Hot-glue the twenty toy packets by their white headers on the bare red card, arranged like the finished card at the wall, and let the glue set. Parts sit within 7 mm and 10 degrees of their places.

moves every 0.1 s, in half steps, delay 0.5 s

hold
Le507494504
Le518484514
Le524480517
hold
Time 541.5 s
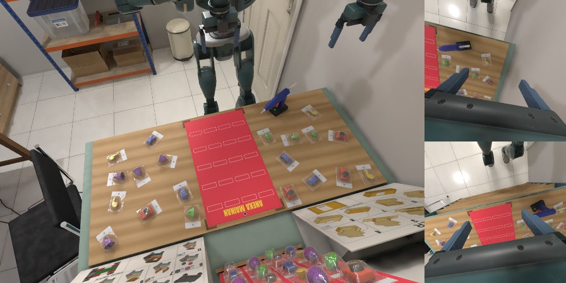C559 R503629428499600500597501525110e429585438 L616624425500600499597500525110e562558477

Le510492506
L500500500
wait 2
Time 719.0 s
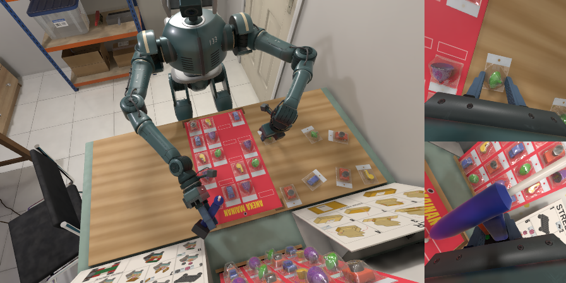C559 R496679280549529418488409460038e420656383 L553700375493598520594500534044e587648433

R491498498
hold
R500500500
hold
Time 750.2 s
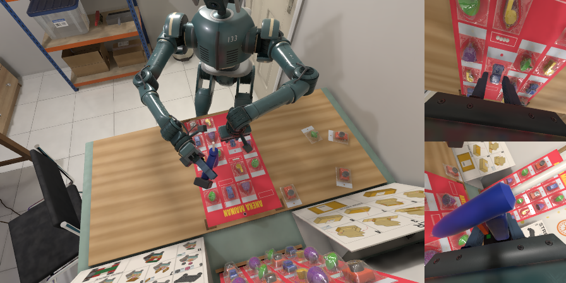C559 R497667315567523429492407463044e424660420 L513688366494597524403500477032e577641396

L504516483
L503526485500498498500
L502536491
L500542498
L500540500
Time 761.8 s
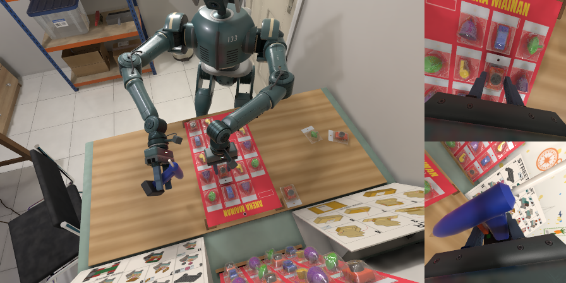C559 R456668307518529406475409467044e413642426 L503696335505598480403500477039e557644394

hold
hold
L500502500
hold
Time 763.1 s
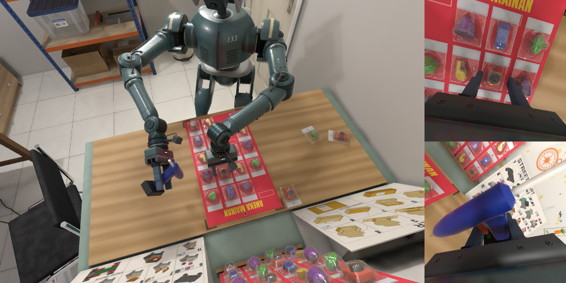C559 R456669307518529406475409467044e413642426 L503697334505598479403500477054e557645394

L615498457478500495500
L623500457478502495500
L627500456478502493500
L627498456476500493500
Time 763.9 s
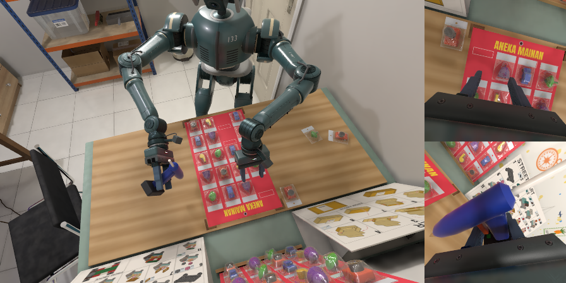C559 R456668307519529406475409467044e413642426 L533688323509592461403500478058e579640397

L534498488491500498500
L513500495
hold
hold
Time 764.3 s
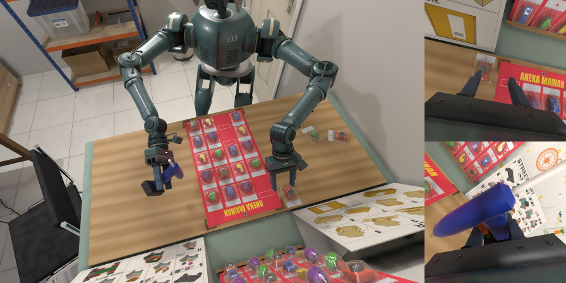C559 R456668307519529406475409467044e413642426 L559688314513584447403500477058e595642403

hold
hold
hold
L499504502
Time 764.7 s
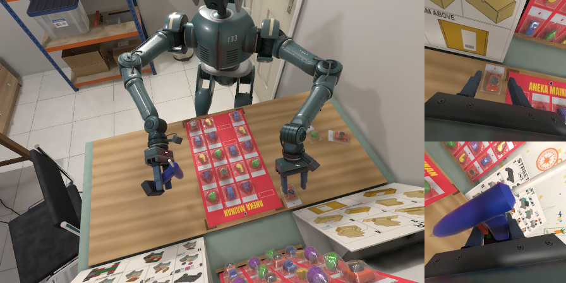C559 R456668307518529406475409467044e413642426 L565688312513581443403500478058e600642405

L499510502
L500524502
L500538502
L500544502
L500540502498500500497
L500526502
L500512500500500500500
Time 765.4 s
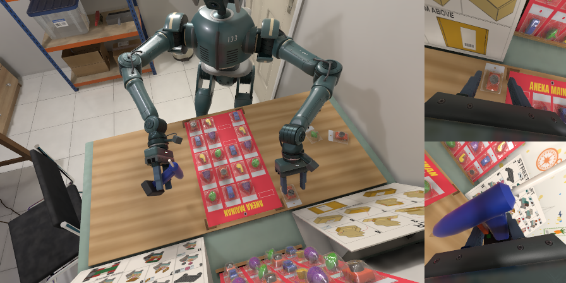C559 R456668307518529406475409467044e413642426 L565689312513581443403500478058e600643405

L500504500500500500497
hold
L500500500500500500497
hold
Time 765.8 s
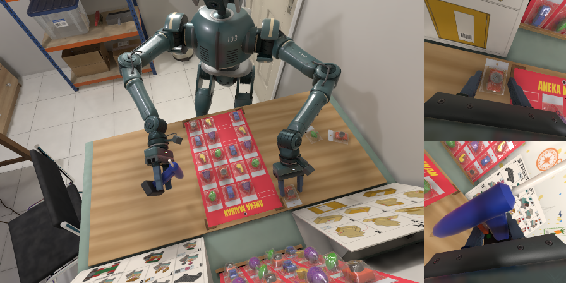C559 R456668307518529406475409467044e413642426 L565698312513581443403500477055e601646405

L500500500500500500497
hold
L500498500500500500497
hold
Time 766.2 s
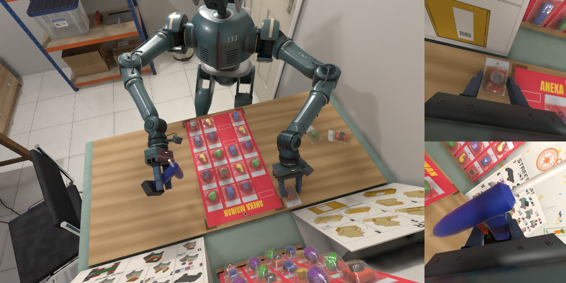C559 R456668307518529406475409467044e413642426 L565699312513581442403500477049e601647405

L500498500500500500497
hold
hold
hold
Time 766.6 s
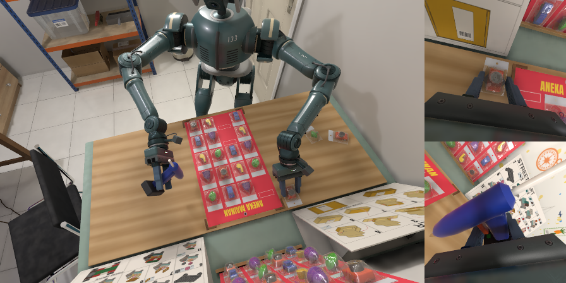C559 R456668307518529406475409467044e413642426 L565699312513581442403500477043e601647405

L500500500500500500497
hold
hold
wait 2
L500490502
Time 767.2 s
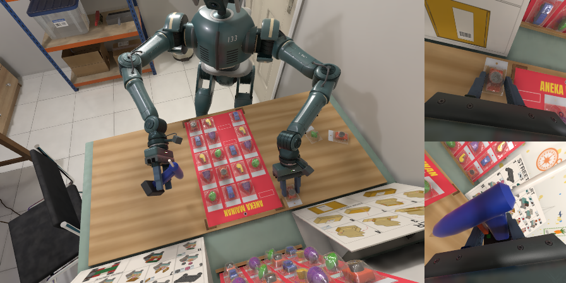C559 R456668307518529406475409467044e413642426 L565699312513581443403500477041e601647405

L500478502
L500458500
L500446498
L500454498
L500474500
L500490500
hold
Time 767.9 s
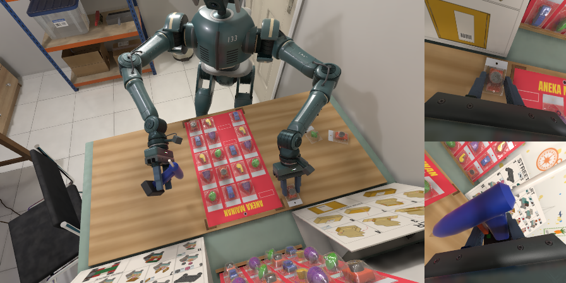C559 R456668307518529406475409467044e413642426 L565697312513581443403500477040e601646405

hold
hold
B500499503
B501496512
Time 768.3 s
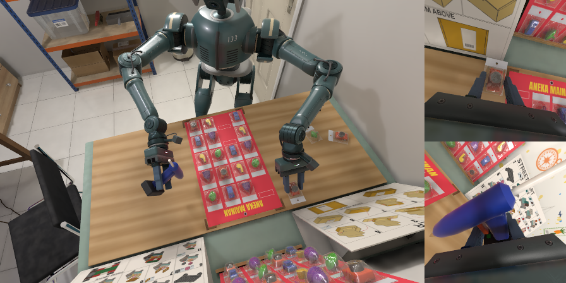C559 R456668307518529406475409467044e413642426 L565688312513581443403500478040e601643405

B501493526
B502489539
B503485551
B504482561
B505481568
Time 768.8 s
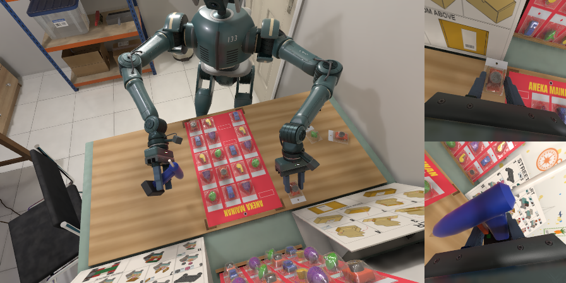C559 R456668307519529406475409467044e413642425 L565687312514581443403500477040e601643405

B505480573
B505479574
B505479574
B505480570
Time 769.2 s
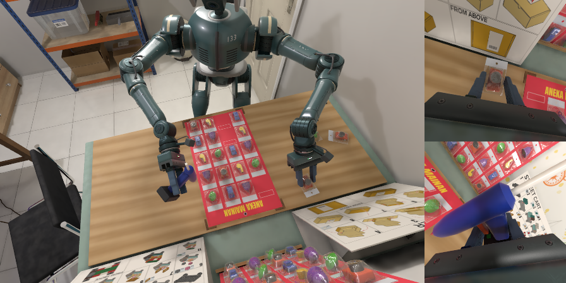C559 R472668302529529409479409464044e417642416 L580687320520581444406500467040e605643416

B504481565
B503484557
B503487546
B502490534
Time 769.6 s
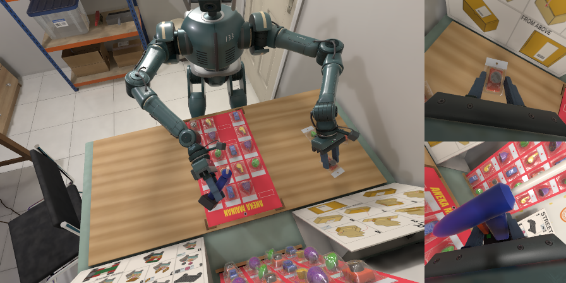C559 R506669298548529417487409460044e427642397 L607687339531581450415500447040e611643438

B501494521
hold
hold
hold
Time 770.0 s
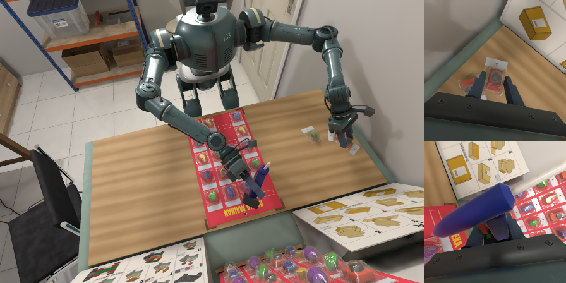C559 R536668301563529428495409459044e439642383 L628687361540581457427500432040e612643459

hold
hold
R503500493500502500500 L495500497500502500500
R505502485500504500500 L486500491500504500500
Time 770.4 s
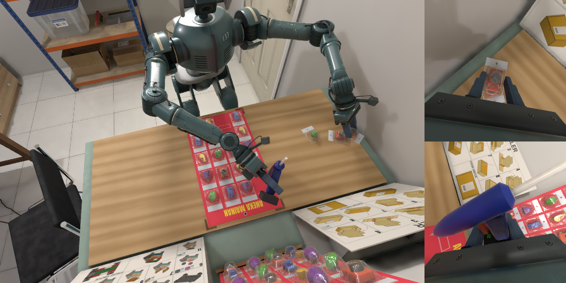C559 R547668304568529433498409459044e444642378 L634687370543581460432500427040e611643467

R509516469500508500500 L462500480500508500500
R510530457500512500500 L439500467500514500500
R510542463500510500500 L415500454500522500500
R506542474500508500500 L399500445500526500500
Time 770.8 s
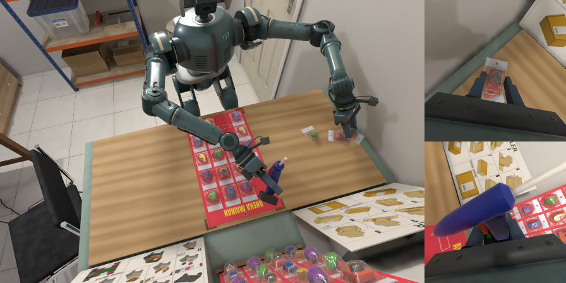C559 R546668304568529433498409459044e444642378 L634687370543581460432500427040e611643466

R503534485 L391498445500526500500
R501520496 L391498445500526502500e466494452
R500508500 L389500446499528502500e464494451
L389498448498528500500
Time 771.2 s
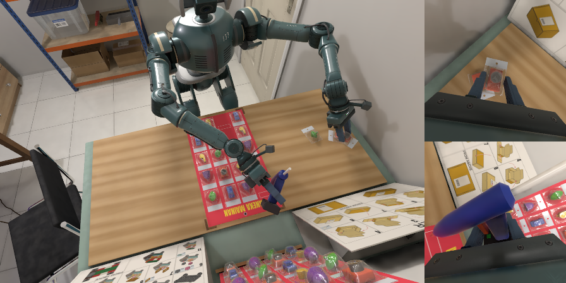C559 R548673297563529428495409459044e451645379 L624687364540581457426500433040e609643463

R500500502 L388500450500526500500
L388500452500526502500
L400500458500524502500
L418498466498520500500
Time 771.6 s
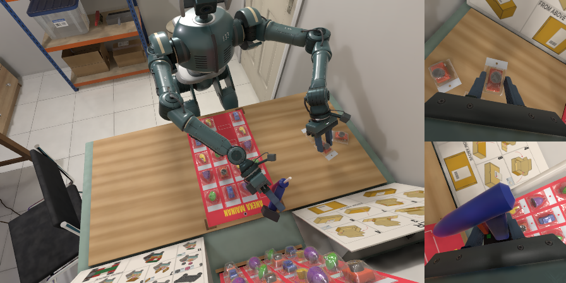C559 R549680294562529427494409459044e457651380 L600687352530581450414500449040e603642454

L444498478498514500500
L469498489
L488500494500502500500
hold
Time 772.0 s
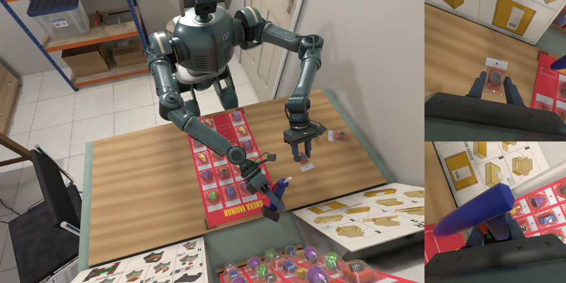C559 R549680294562529427494409459044e457652380 L576687342519581445406500467040e594643443

hold
hold
hold
R489494498500500500490
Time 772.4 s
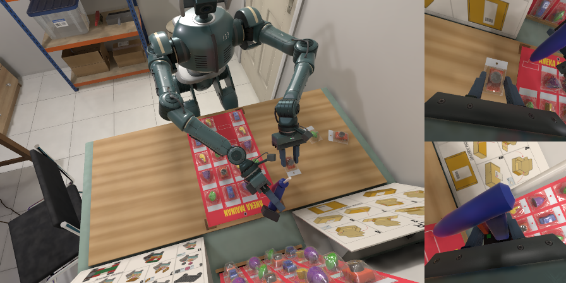C559 R549680294562529427494409459044e457652380 L566687337515581443403500475040e588643437

R479492499
R481492498
R491496498500500500490
R489498496500500500490
R480498494500500500490
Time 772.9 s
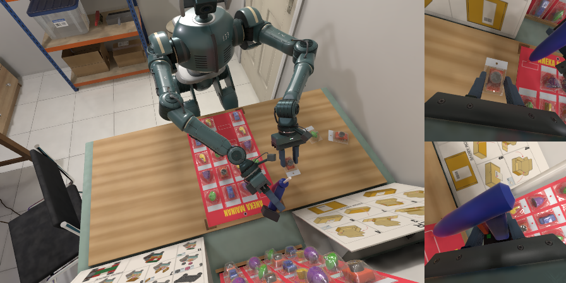C559 R549680294562529427494409459044e457651380 L566687337515581443403500475040e587643437

R476498495500500500490
R483498498500500500490
R489498498
R498500500
